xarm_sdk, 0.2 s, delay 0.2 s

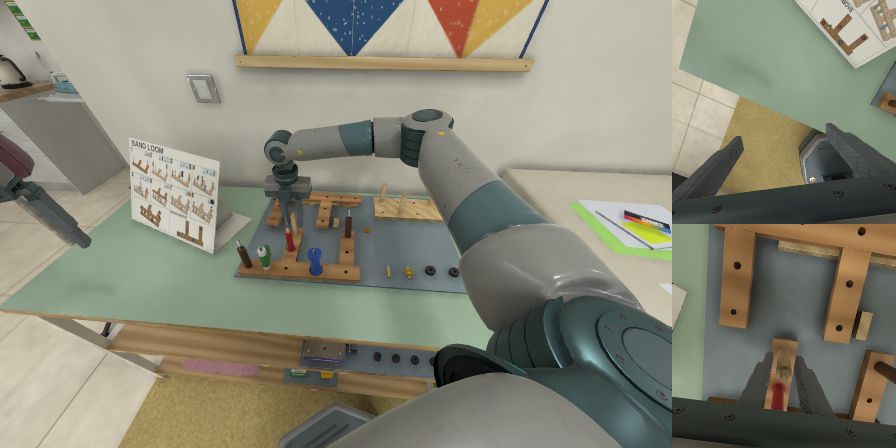R 671 -171 76, 0 0 -100, -54 -84 0, 33. L 632 336 252, 0 0 -100, 0 -100 0, 128. Base. Head -28 43. Camera 127 -38 585, 64 -34 -69, -47 -88 0
right.set_servo_cartesian([671.4, -171.5, 76.4, -179.9, -0.1, -32.4])
right.set_gripper_position(220)
left.set_servo_cartesian([631.9, 336.3, 251.6, 179.9, 0.1, 0.1])
left.set_gripper_position(850)
base.move(0.0, 0.0, 0.0)
head.move(-28.0, 43.3)

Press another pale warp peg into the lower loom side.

right.set_servo_cartesian([671.5, -172.1, 89.3, -179.9, 0.0, -32.4])
right.set_gripper_position(217)
left.set_servo_cartesian([631.8, 336.3, 251.5, 180.0, 0.1, 0.1])
base.move(-0.1, -0.1, 0.0)
